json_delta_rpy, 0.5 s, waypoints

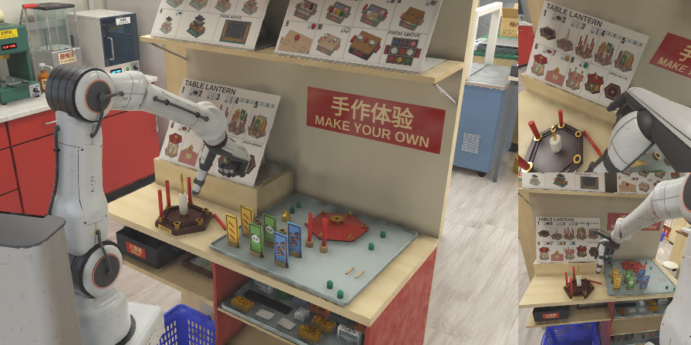R 620 -108 163, 12 28 -95, 91 -42 -1, 99, tips 21 -15 175, 22 149 176, 9 61 105, -14 57 94, -30 56 85. Base. Camera -814 -572 831, 90 21 -39, 22 -97 0

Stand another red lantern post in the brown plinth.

{"arm": {"position": {"x": 0.9, "y": -0.2, "z": -20.1}, "rotation": {"roll": 0.1, "pitch": -0.1, "yaw": -0.1}, "thumb": {"thumb_x": 0.0, "thumb_y": -0.1, "thumb_z": 0.0}, "index": {"index_x": -0.1, "index_y": -0.2, "index_z": 0.3}, "middle": {"middle_x": 0.0, "middle_y": 0.0, "middle_z": 0.1}, "ring": {"ring_x": -0.1, "ring_y": 0.4, "ring_z": -0.1}, "little": {"little_x": -0.2, "little_y": 0.0, "little_z": -0.6}}, "base": {"forward": -0.1, "left": -0.1, "turn_left": 0.0}}
